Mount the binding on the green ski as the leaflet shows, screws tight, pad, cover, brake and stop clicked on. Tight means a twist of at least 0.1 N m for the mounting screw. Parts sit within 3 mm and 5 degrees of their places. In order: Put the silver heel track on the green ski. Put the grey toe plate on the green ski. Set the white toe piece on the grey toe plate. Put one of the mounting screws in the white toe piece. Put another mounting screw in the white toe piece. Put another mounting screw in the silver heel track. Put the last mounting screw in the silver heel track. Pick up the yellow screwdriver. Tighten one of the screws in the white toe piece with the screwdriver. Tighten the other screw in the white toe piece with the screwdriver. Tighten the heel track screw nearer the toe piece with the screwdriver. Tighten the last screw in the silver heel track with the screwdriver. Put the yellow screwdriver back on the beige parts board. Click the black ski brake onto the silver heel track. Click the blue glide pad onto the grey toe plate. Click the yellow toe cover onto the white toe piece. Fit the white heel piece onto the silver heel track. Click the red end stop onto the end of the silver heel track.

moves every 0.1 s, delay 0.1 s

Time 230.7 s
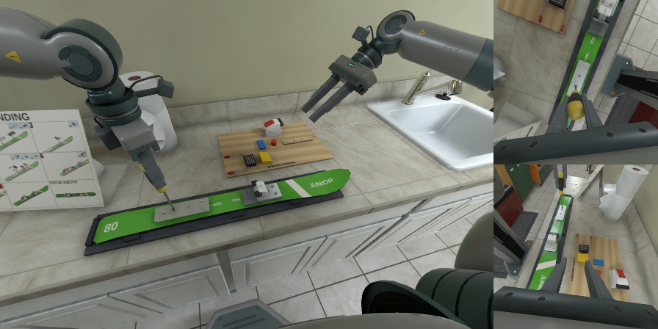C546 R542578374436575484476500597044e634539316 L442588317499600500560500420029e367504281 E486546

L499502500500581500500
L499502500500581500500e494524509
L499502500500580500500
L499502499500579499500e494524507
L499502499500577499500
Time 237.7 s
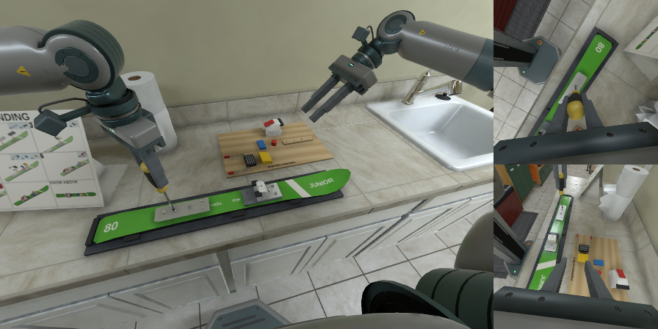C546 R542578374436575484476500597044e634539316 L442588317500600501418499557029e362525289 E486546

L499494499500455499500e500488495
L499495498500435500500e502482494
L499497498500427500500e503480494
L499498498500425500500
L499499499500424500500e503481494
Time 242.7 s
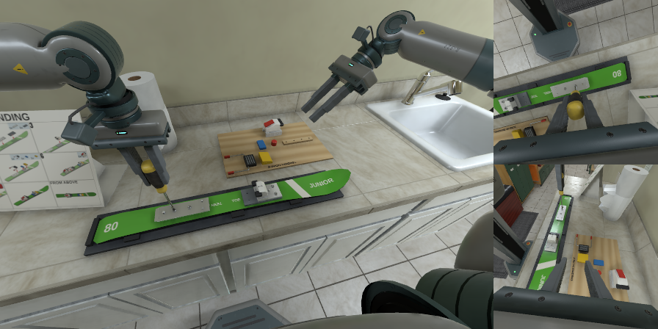C546 R542578374436575484476500597044e634539316 L442589317500600501400500492029e363519287 E486546

L499502499500534500500
L499502499500534500500e498511503
L499502499500534500500
L499502499500531500500
L499499499500492500500
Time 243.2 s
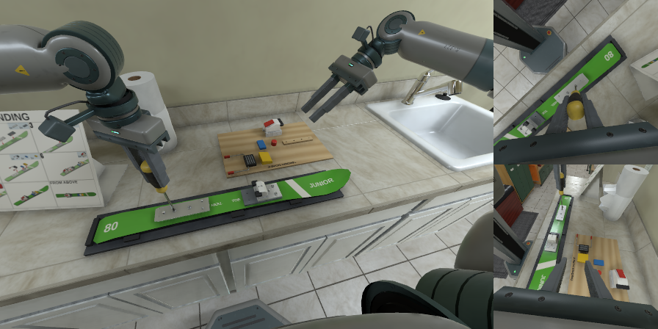C546 R542578374436575484476500597044e634539316 L442589317500600501407499537029e362523288 E486546

hold
hold
hold
hold
L499499498501505500500
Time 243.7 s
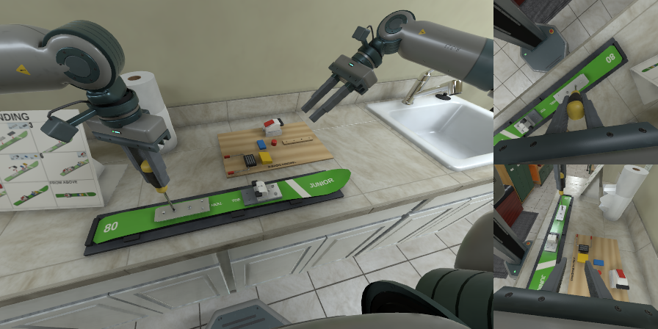C546 R542578374436575484476500597044e634539315 L442588317499600500404499526029e363523288 E486546

L499499498500509500500
L499497498500510500500e500500500
L499494499
L499491499
L499488499
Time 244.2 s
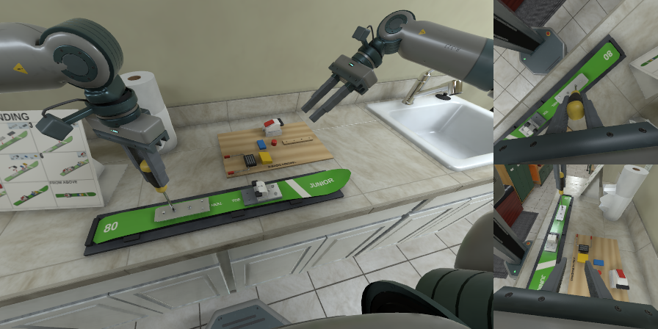C546 R542578374436575484476500597044e634539315 L442588317500600501406499535029e362523288 E486546

L500482499
L502477500501497500500
L506479503501480504500e516477505
L509484506501460508500e528469511
L512491508500444512500e540463517
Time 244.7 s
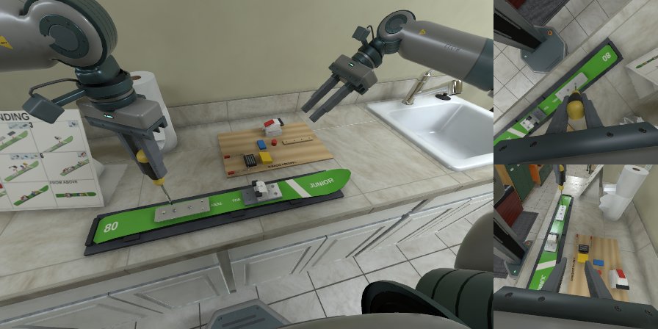C546 R542578374436575484476500597044e634539315 L443581317499600501405499531029e364519287 E486546

L513494509499437513500e544466519
L514496507497435513500e545471519
L514497506496434512500e542478518
L514497505493434511500e538484516
L516498504491433510500e532490514
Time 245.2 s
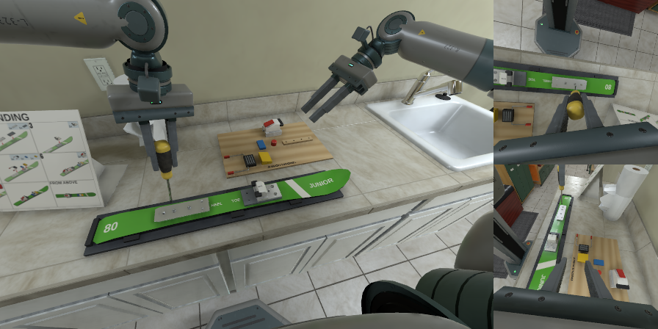C546 R542578374436575484476500597044e634539315 L449579321484598487421479443029e380505294 E486546

L518498504489433507500e524496512
R498499498 L520498504488434505500e515500509
R491498493 L522498506487434502500e505503505
R480497487 L523498507487434500500e495506501
R465495477 L524498508487434497500e485507495
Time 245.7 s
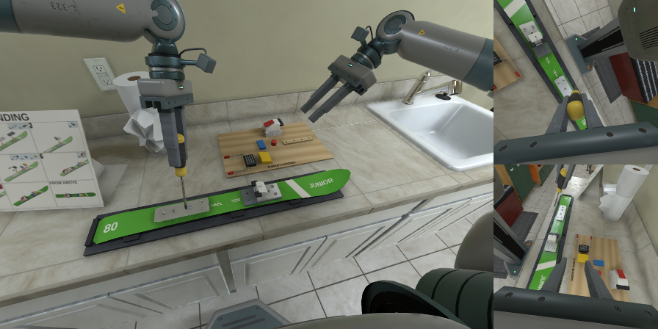C546 R540578373436575484476500597044e633539315 L457578324500592461499461408029e389502298 E486546

R453494470 L525498510487434495500e476506489
R444493464 L525498512488433492500e468504481
R441493462 L525497514489433490500e463501474
R440493462 L524497517492433488500e460497467
R440493461 L523497518494434486500e463491462
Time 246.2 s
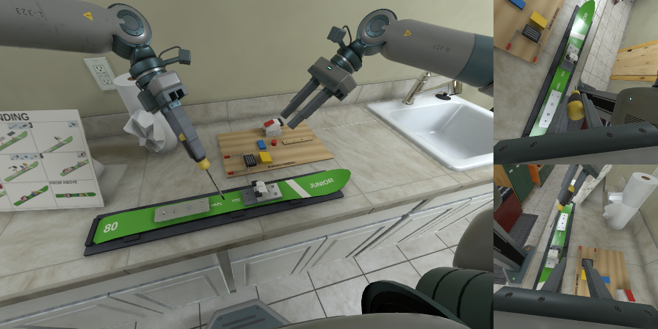C546 R521576361436575484476500597044e631536318 L467578329545583467566444450029e380504293 E486546

R440493462 L520497519497438486500
R441493462 L516497517499444487500
R444493464 L511497514500457490500
R449494467e469481520 L508497509501471493500
R460495474 L505498505501484496500
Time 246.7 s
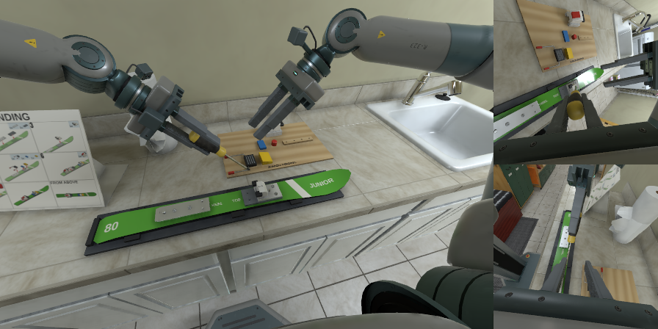C546 R498574347436575484476500597044e621530326 L475578337569572511571431511029e370497278 E486546

R472497481
R484497489
L500499498500500500500
hold
hold
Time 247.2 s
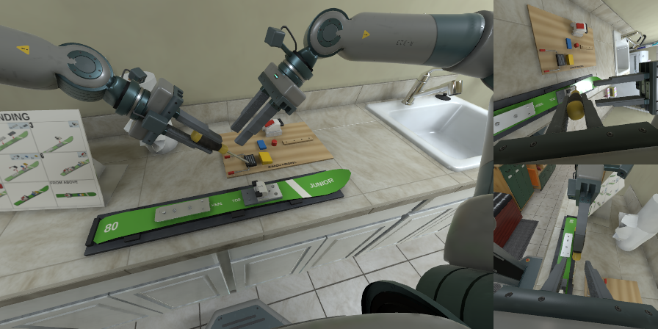C546 R489573341436575484476500597044e614525330 L476578338569570518568429517029e371493275 E486546

L500499499500500500500
hold
hold
L500499498
L501499498
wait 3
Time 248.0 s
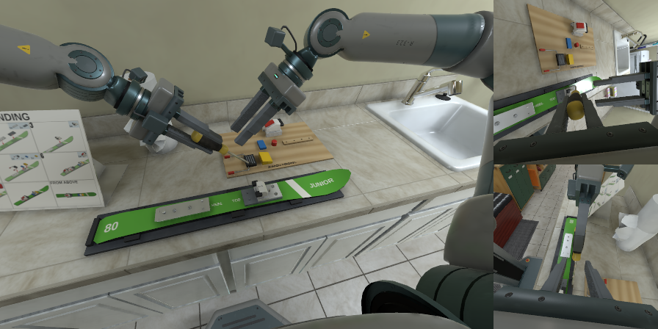C546 R489573341436575484476500597044e614525330 L476578338569571518568429517029e371493276 E486546

L500499499
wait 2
R493506497
R485514496
R478523494
R474526494501499500500
R477524494
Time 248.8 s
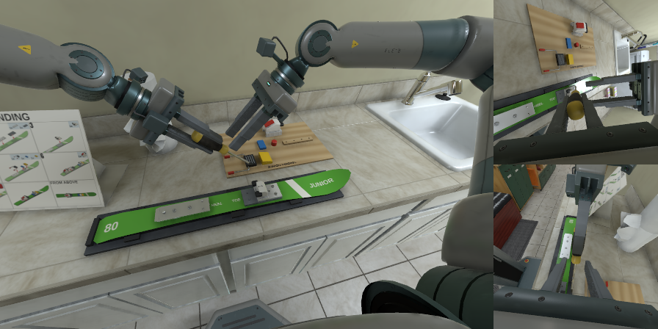C546 R484578340436575484476500597044e611525332 L476578338569571518568429517029e371493276 E486546

R482519495
R489511496
hold
hold
R500500499
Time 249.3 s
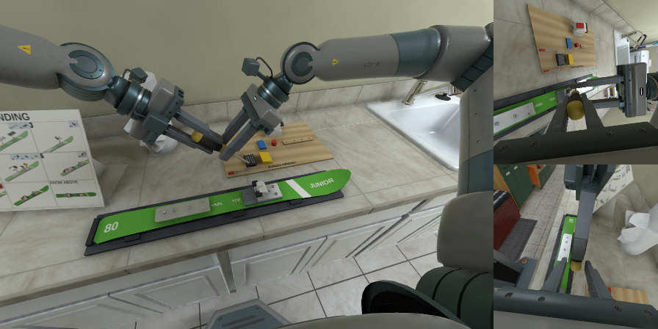C546 R478584338436575484475499597044e605527336 L476578338569570518568429517029e372493276 E486546

hold
R500500499500500500460
R500499499500500500460
R500499499500500500460
R500499498500500500490
R500499498500500500490 L500499499500500500527
R500499498500500500490
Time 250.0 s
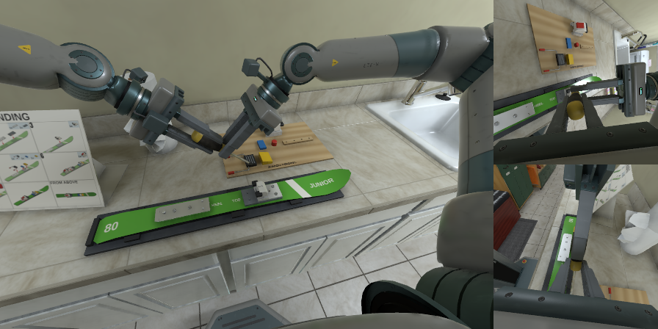C546 R478584338436575484475499597026e605527336 L476578338569571518568429517029e372493276 E486546

hold
hold
L496496497
L490489496
L480479493
L469468491
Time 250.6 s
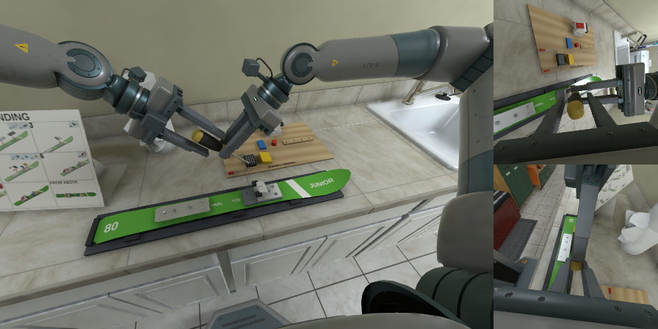C546 R478584338436575484475499597026e605527336 L475577338569571518568429517056e371493275 E486546

L459463488
L452464485
R503501502500500499500e500498500 L447472481499500504500e467510458
R511504507500500498500 L442484478497500509500e469515462
R523509516501500495500 L438494475496500514500e470519466
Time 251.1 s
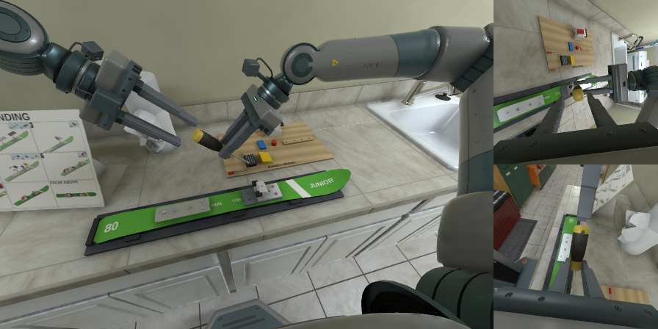C546 R478584338436575484475499597026e606527336 L459564333568571518569429517056e359493259 E486546

R538516526503501490500 L434500474496500516500e471523469
R549521533504501486500 L433502473496500516500e473523469
R555525537504501484500 L432503473496500516500e475524470
R556526538504500483500 L431503472496500515500e478524471
R557527539504500483500 L431502473496500515500e481521472
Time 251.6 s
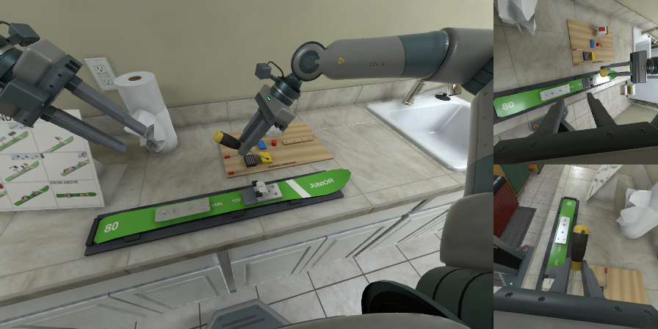C546 R493591349446583487476499597026e610527333 L433563323554583514581445521056e348502244 E486546

R557527539504500483500 L431502473496500515500e482523474
R557528538504501483500 L431502472496500516500e485521475
R557529538505501483500 L431502472496500516500e487519475
R557530538505501483500 L431502472496500516500e488520477
R557531538504501483500 L431501472496500515500e489522480
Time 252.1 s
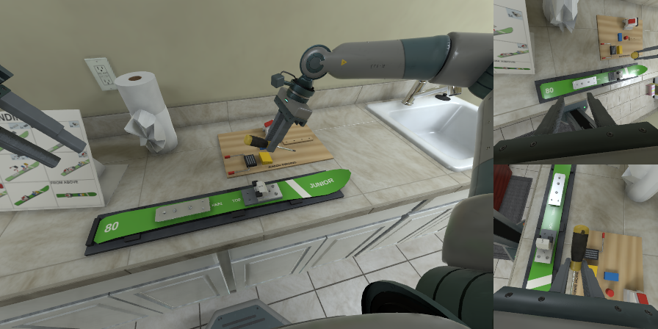C546 R515602365466594492476500597026e613528332 L406564312536593510590463523056e340512231 E486546

R556532537504500483500 L431501472496500515500e490521480
R554534536504500483500 L431501472495500515500e492518480
R552536535504500484500 L431501472495500516500e494515481
R546535531504501485500 L434501473496500515500e495514482
R537533524503500488500 L438500475496500515500e495513483
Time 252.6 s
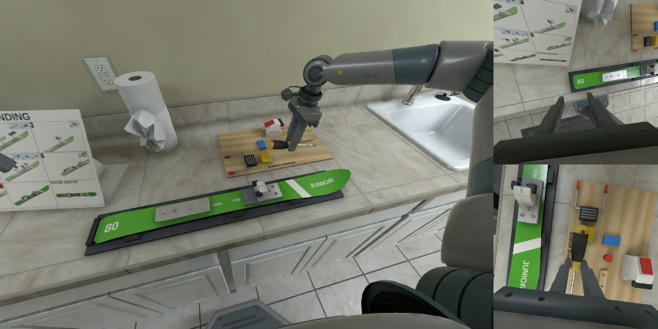C546 R535614379486599496476500597026e613531333 L380565302519598505595480525056e336520221 E486546

R526527517503500491500 L448500478497500512500e497510488
R516521511 L460499483497500510500
R510517506 L475499489
R506514503 L488499494499500504500
R504511501 L496499498
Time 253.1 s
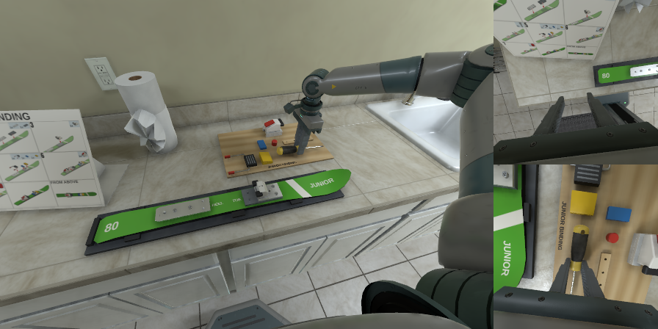C546 R548627388500600500477500597026e611534335 L358565293502600500597498525056e334525215 E486546

hold
hold
hold
hold
R500499499500500500514
hold
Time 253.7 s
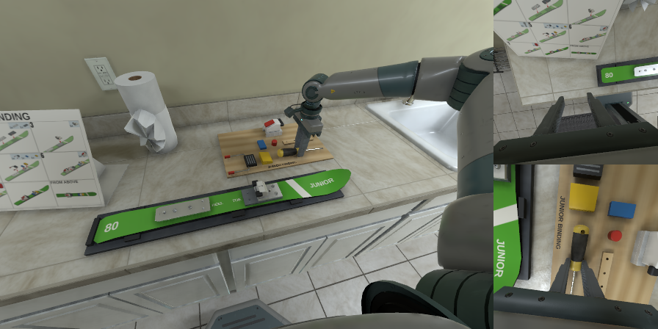C546 R548630389500600500477500597026e610536336 L356565293500600500597500525056e334525215 E486546

hold
hold
R501494499
R501486499
R494474498
R481464494
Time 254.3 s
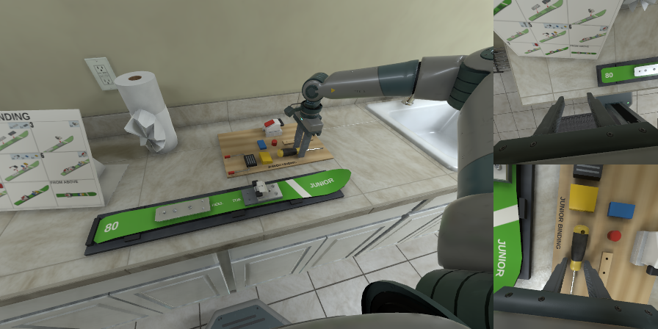C546 R548629389500600500477500597040e611535335 L356565293500600500597500525056e334525215 E486546

R465462490
R450469486e467479514
R441480484500499500527e461482517
R436489483e454486520
R436497483500499500500e452492520
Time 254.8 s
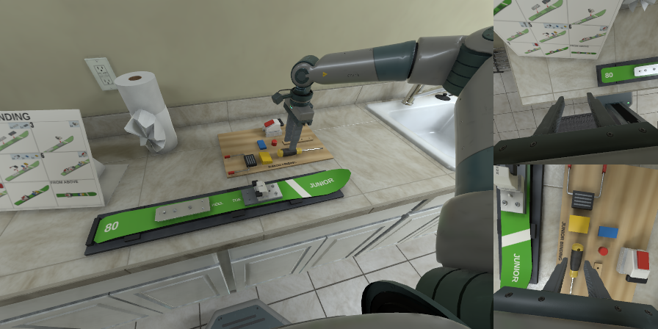C546 R534616385500600500477500597049e603528338 L356565293500600500597500525056e334525215 E486546

R436503482e450496520
R439507482500499500500
R443510484
R453512487500499501500
R467512491
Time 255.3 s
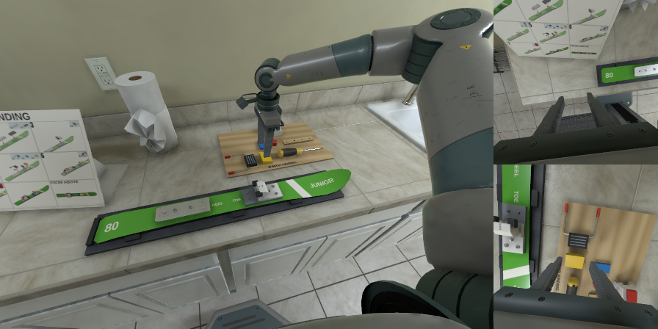C546 R509617378501600500475500597067e584525346 L356565293500600500597500525056e334525215 E486546

R482510494
hold
R499502498
hold
hold
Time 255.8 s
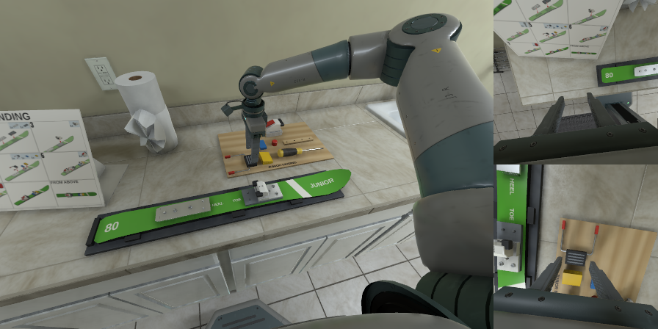C546 R500621376500600500475500597067e577527348 L356565292500600500597500525056e334525215 E486546

hold
hold
hold
R502499500
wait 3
R502505499
R502511499
R502518499
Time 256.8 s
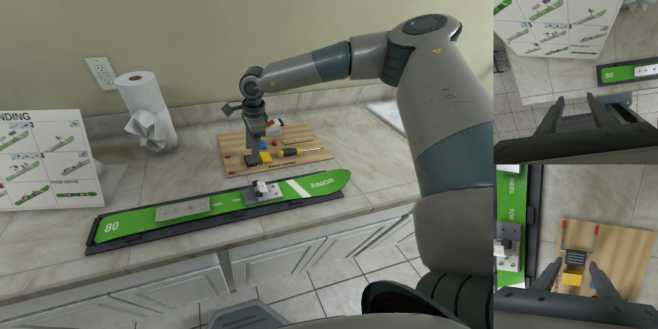C546 R500621376500600500475500597067e577528348 L356565293500600500597500525056e334525215 E486546

R501521499
R501519499
R501515498e494507503
R501508499
R501503499
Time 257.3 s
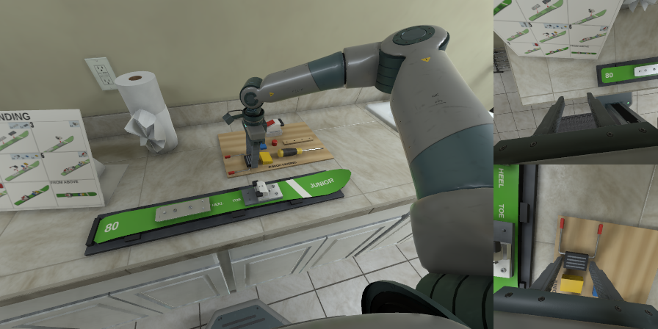C546 R500629376500600500475500597067e576532349 L356565292500600500597500525056e334525215 E486546

hold
hold
R501499499500500500460
R501499499500500500460
R501499499500500500460
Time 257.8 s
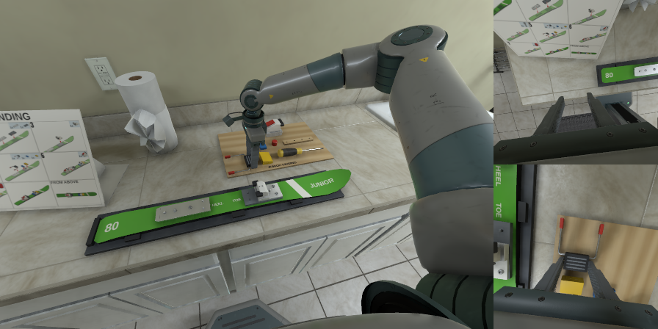C546 R500630376500600500475500597056e576532349 L356565292500600500597500525056e334525215 E486546

R501499499500500500490
R501498499500500500490
R501491499500500500490
R501480499
R498464495
R494452489
R485452476
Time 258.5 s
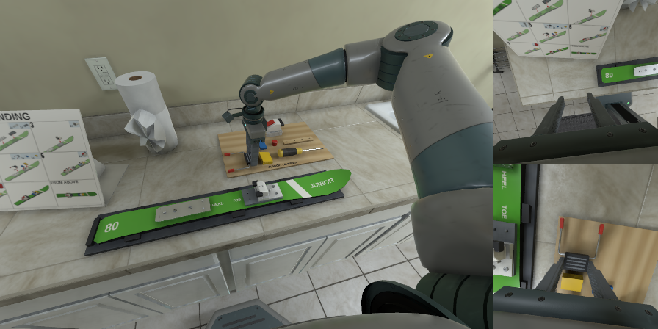C546 R500625375500600500475500597056e576529348 L356565292500600500597500525056e334525215 E486546

R477461463e484473495
R469475452e476477497
R465486447e470481499 L501499499
R464496445e466488501
R463502445e463491502
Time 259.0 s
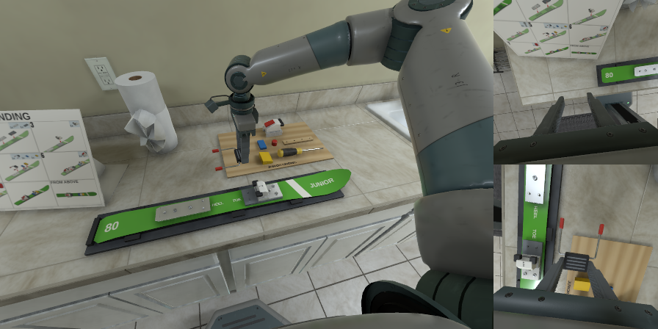C546 R490611362500600501475500597056e571518346 L356565293500600500597500525056e334525215 E486546

R463507444
R464509444
R464512445
R465513447
R469513452
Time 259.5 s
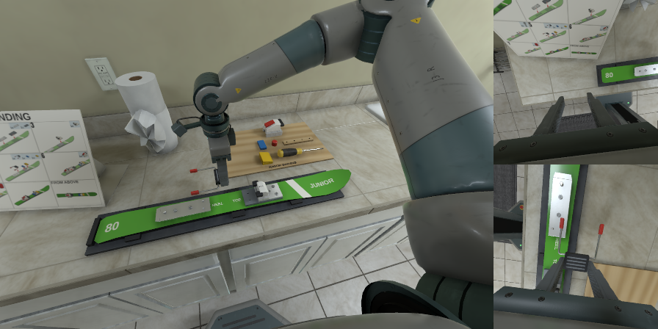C546 R475614339500600500475500597056e554515347 L356565292500600500597500525056e334525215 E486546

R474512459e459501497
R481509469e469501497
R487506478
R493503487
hold
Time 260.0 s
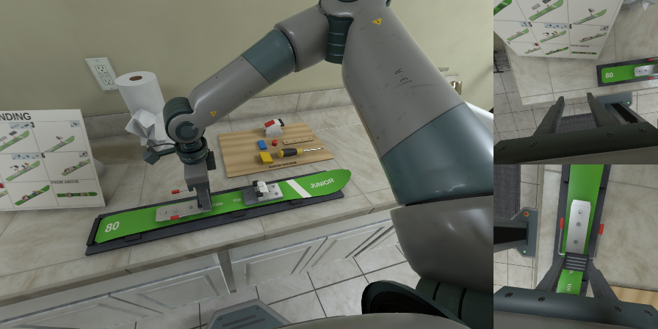C546 R465619324500600500475500597056e539515346 L357565293500600500597500525056e335525215 E486546

hold
hold
R502501500
R502504500
R502507500
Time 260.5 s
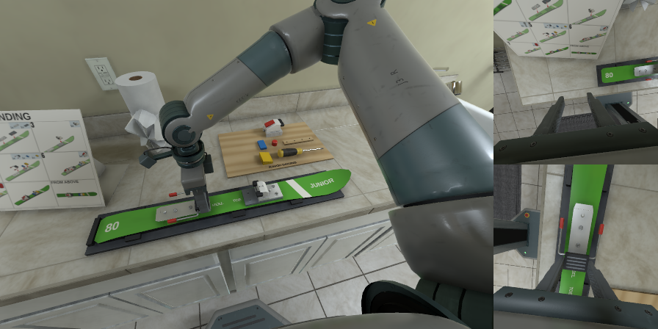C546 R464619322500600500475500597056e538516346 L357565293500600500597500525056e335525215 E486546

R502508499
R501508499
R501507499
hold
R502502499
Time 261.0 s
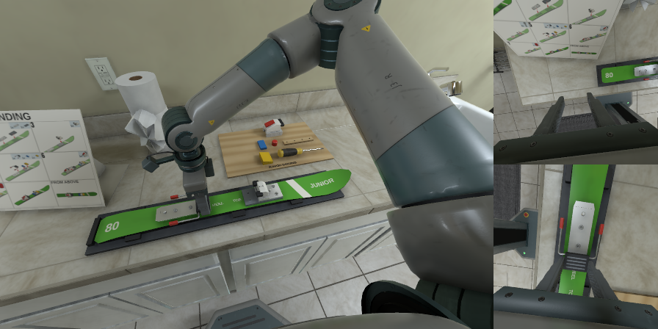C546 R464623322500600500475500597056e537518346 L357565293500600500597500525056e335525215 E486546

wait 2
R502505499
R502509499
R502513499
R502516500
R502517500
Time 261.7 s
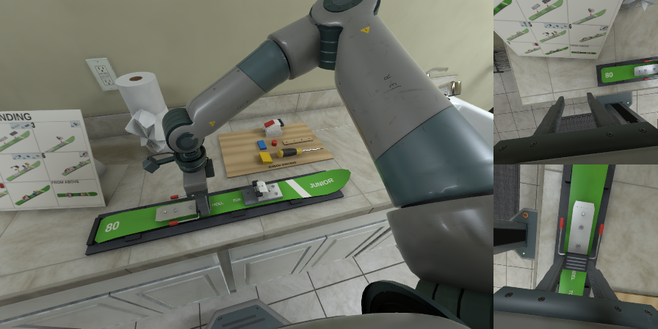C546 R464623323499600500475499597056e537518347 L356565293500600500597500525056e334525216 E486546

hold
hold
hold
R502511499
R502506499
R502502499
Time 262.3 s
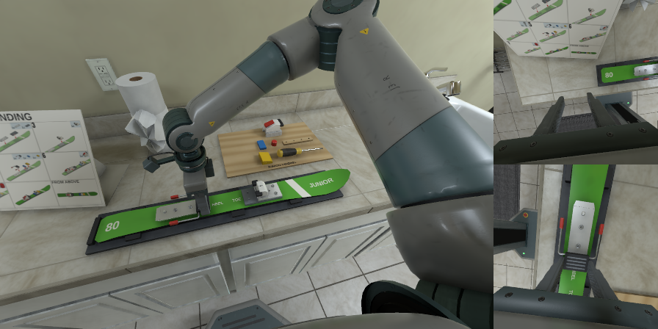C546 R464623323499600500475500597056e537519347 L356565293500600500597500525056e334525216 E486546

R502499499
R502498499
hold
hold
hold
R501498499500500499512
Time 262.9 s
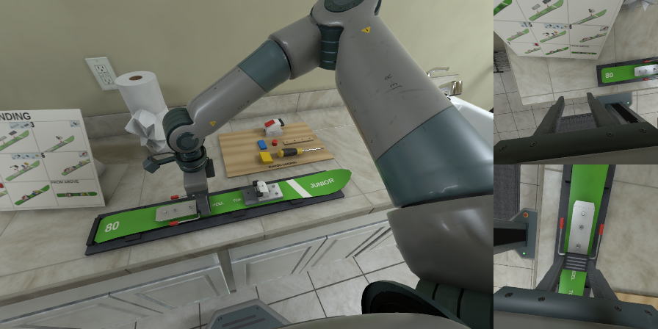C546 R464623322500600500475500597056e538518346 L357565293500600500597500525056e335525215 E486546

hold
hold
hold
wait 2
R502495500
R502485500
